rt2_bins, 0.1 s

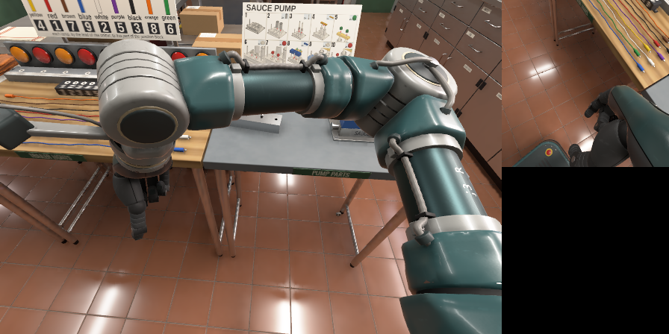R 317 148 1025, -45 11 -89, 83 42 -36, 29, tips 18 18 121, 14 81 124, 7 44 74, -10 40 66, -21 39 60. Base. Head -6 49. Camera 131 -9 1345, 66 -6 -75, -10 -100 0

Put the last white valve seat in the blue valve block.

0 128 128 128 128 128 128 72 128 126 128 128 129 128 128 128 128 128 128 128 128 128 128 128 128 128 128 128
